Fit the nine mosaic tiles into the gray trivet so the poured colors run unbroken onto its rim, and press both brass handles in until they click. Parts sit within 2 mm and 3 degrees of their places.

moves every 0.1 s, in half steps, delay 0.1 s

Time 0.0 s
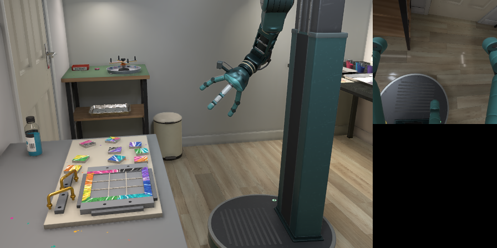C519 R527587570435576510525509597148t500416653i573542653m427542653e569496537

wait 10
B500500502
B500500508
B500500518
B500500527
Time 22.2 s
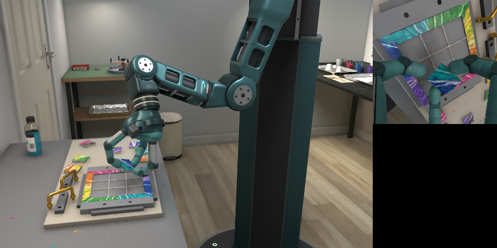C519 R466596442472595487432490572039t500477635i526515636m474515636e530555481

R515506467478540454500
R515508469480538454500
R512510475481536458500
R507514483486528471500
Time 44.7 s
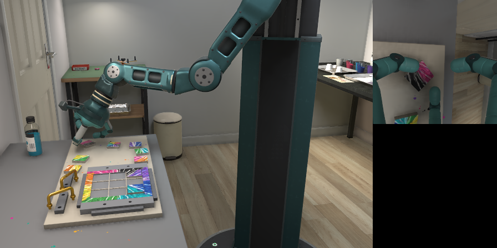C519 R418601518455579542530469590050t500466638i529517638m471517638e514547499

R500518498
R500516500
R502512500
R500506500
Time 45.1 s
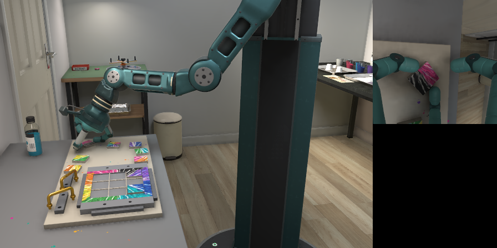C519 R418604518455578542530469590050t500466638i529517638m471517638e514547499

R500504500
hold
hold
Rt500505499i495497499m504498499
R502506500498500502500
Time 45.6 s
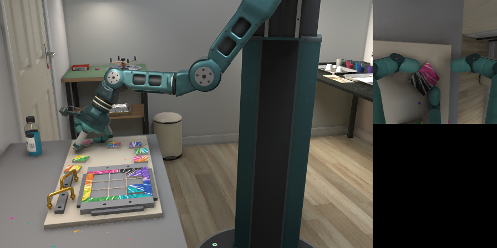C519 R418604518455578542530469590049t500467638i529516638m471517638e514547499

hold
R500506498498500502500t500497500i496498499m501499499
Rt500498500i498499498m502499498
Rt500501499i496497497m505497497
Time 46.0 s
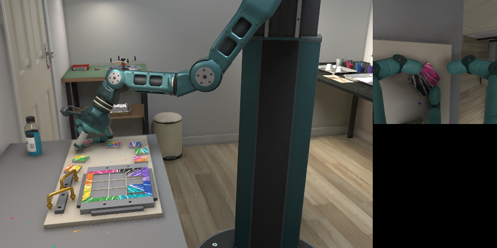C519 R418605518454578541530470591042t500469637i523513636m474515636e514547499

Rt500502499i496498498m506497498
Rt500503498i495497498m507496498
R500504500t500503498i497498499
R500496500502500506500
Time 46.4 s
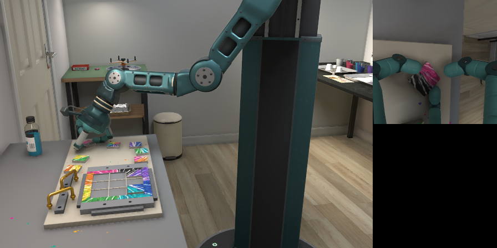C519 R418605518454579541530471591038t500469637i519511634m475515636e514548499

R502486496501500510500
R509476483501496512500
R519472467501488510500
R533478444502478506500
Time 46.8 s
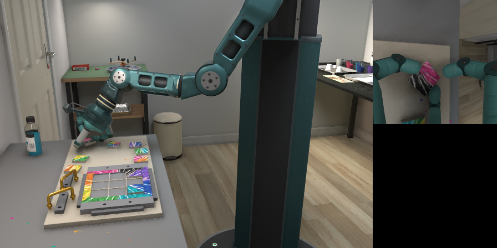C519 R420601514447575539528472592037t500469637i518511634m475514636e521551497

R542484423502472504500
R547488414502468502500
R549488412502466500500
R549490412502464498500
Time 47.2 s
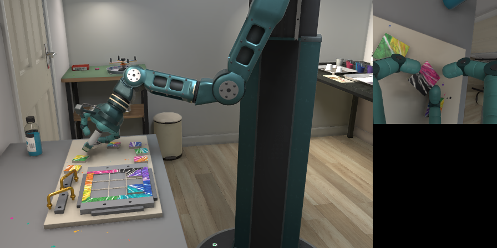C519 R429597496437573527507471595037t500469637i518511634m475514636e532557493

R549492412502462496500
R549494412502462494500
R549496412500462494500
R547498414500460494500
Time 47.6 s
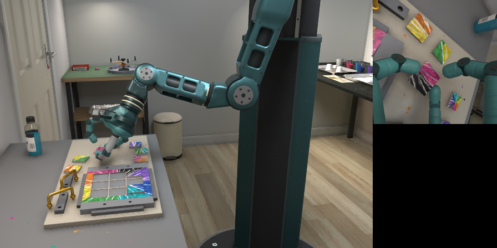C519 R440596476434575510479469593037t500469637i518511634m475514636e539559490

R547498414501460492500
R543500419503462492500
R538504427501464492500
R526512448501474490500
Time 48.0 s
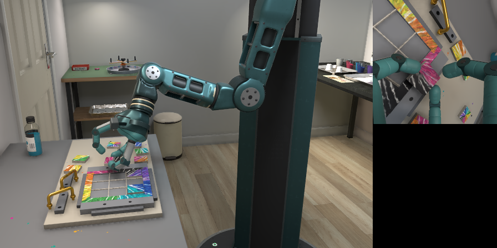C519 R449596458438578493452470583037t500469637i518511634m476514636e540559487

R515516469501484490500
R507512487
Rm505496497
R502500500500500498500m505496497
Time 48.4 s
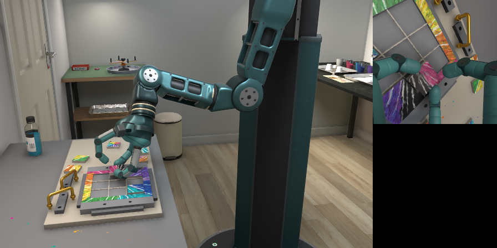C519 R452599454442581489445472579037t500469637i518511634m476514636e539559487

Rm505495497
Rm505495497
R498502502m505495497
R500504502496504506500m505495497
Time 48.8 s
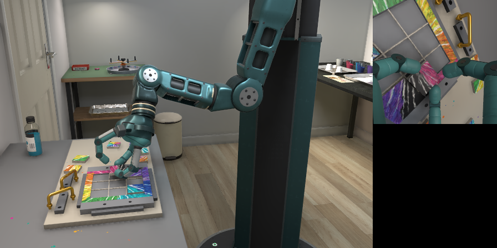C519 R452599454443581489445472579037t500469637i518511634m476514636e539559487

R500508504493506509500m505495497
R502510504495504508500m505495497
R500508502m505495497
R500508500m505495497
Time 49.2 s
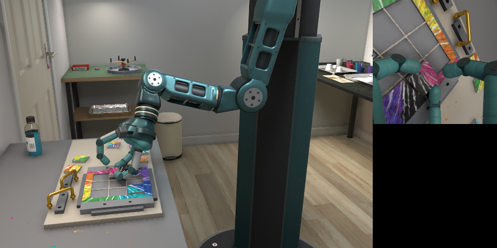C519 R452600455439578488449472581037t500469637i518511634m476514636e542559487

Rm504495497
Rm504495497
R502500500m504495497
Rm504495497
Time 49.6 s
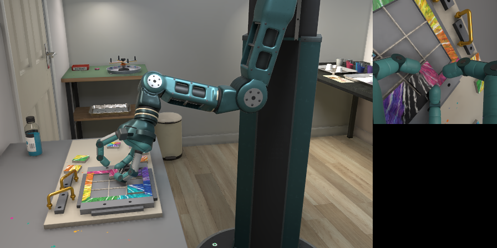C519 R452601455439578488449472581037t500469637i518511634m476514636e542559487

R500500500m504495497
Rt500503499m503496498
R500502500t500501499m501499499
Rt500500501m499500500
R500498500t500498502i501501500m499501500
R500496500i502501500m498501500
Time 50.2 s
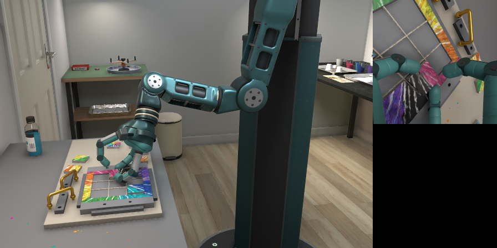C519 R452601455439578488449472581038t500468637i518511634m475514636e542559487

R500496500t500498504i503502500m497502500
Rt500498502i508505503m496502502
Rt500500499i508505504
Ri507504504
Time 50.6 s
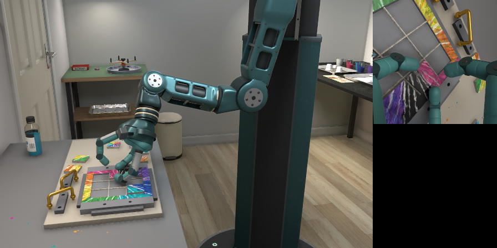C519 R452601455439578488449472581046t500466641i523513635m472516637e542559487

R500498500
R500488500i502501501
R500478502502500500500
R497468512508494503500
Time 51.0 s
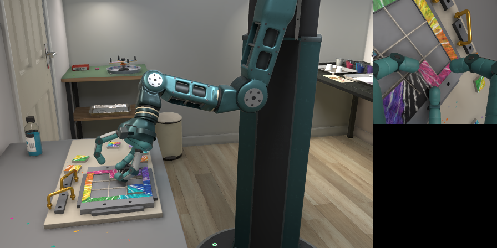C519 R452599455439578488449472581050t500467638i528516638m471517638e542559487

R494464524515484507500
R489468541529472512500
R487476555539464515500
R485484561545458514500
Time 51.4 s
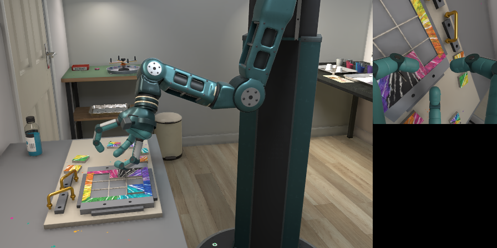C519 R450592461435575491440456567050t500467638i528516638m471517638e539559488

R485490563545458512500
R485494563545458512500
R487496561547458510500
R487498561548456508500
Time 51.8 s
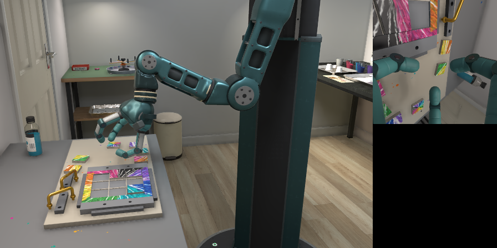C519 R447590475431572494430434527050t500467638i528516638m471517638e537558489

R485500561546456508500
R485502561546456506500
R485504559548456504500
R485506561548456502500
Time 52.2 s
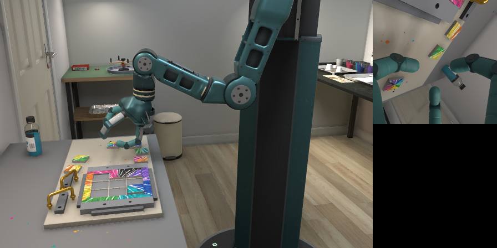C519 R444590489429570495432430479050t500467638i528516638m471517638e535558490

R485508561546458500500
R485510561546458498500
R485514559548458498500
R487518557547460496500
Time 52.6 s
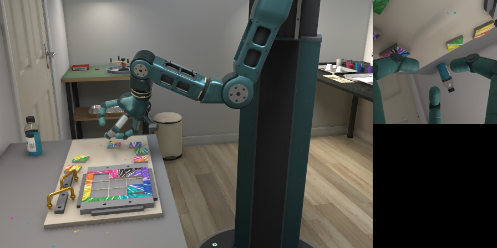C519 R440592502431572497446445437050t500467638i528516638m471517638e535558491

R490524551541464495500
R491530535526474496500
R496534520514486497500
R497522508506496500500
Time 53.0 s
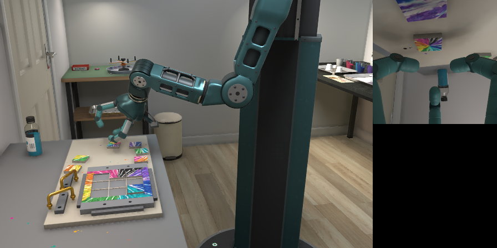C519 R438598512434575499462465414050t500467638i528516638m471517638e535558493

hold
hold
hold
R502508498
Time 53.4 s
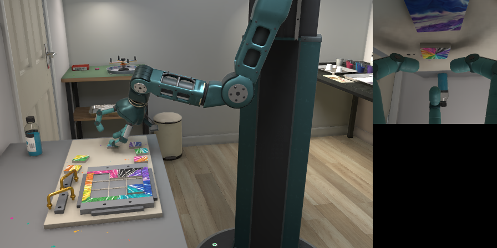C519 R438600512433575500463467413050t500467638i528516638m471517638e535558493

R502516498
R502518500
R502518500
R500512500
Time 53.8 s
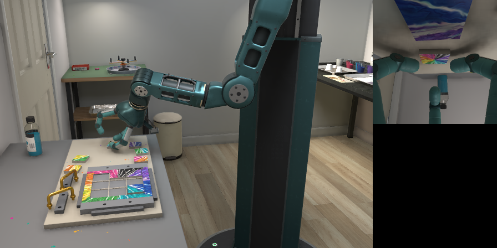C519 R438603512433575500463466414050t500467638i528516638m471517638e536558492

R500508500
hold
hold
R500504498502500500500t500503498i498499498m502499498
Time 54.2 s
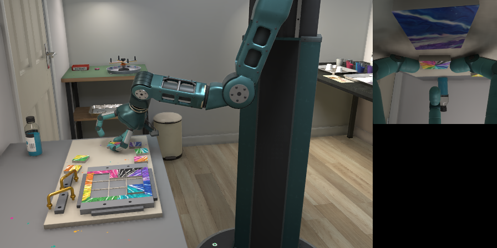C519 R438604512433575500463467413050t500467638i528516638m471517638e536558492

R500506498t500505498i496498498m504498498
R500506500502500500500
Ri496497500m504498500
R500506502t500496501i500500501m504498500
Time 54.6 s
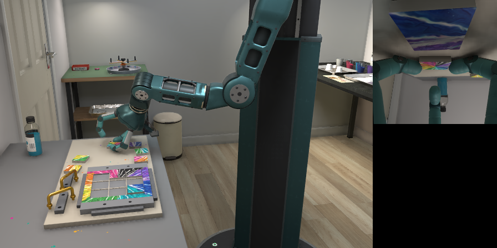C519 R438604512433575501463467413043t500471636i527515636m475515636e536558492

Rt500498501i497498499m502499499
R500506502504500500500t500501500i496497498m503498498
Rt500501500
Rt500504498i493496498m504498499
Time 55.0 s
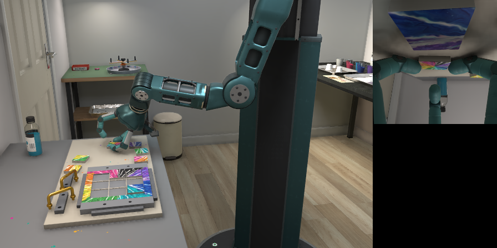C519 R438604512433575501463468413040t500470637i526515636m478513635e536558492

R500504504
R500496504
R500486500
R503478484502488500500i495497498
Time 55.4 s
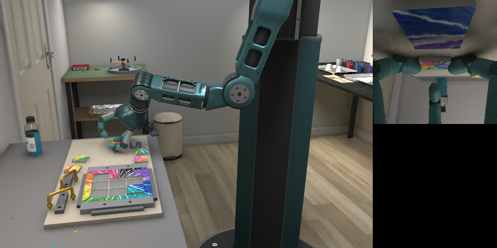C519 R438603512434575502463469413038t500470637i525515637m481511635e536558492

R511474467500474500500t500503499i496498499m499501501
R519478445500458500500i496498498
R522482428502446500500
R523488418502440498500
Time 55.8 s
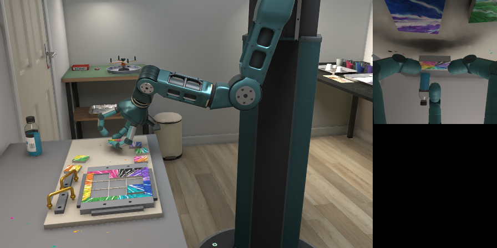C519 R442598500436575483489470405038t500470637i525515637m480512635e542560491

R523490416500440498500
R523490416500440500500
R523492416500438500500
R521492415500438498500
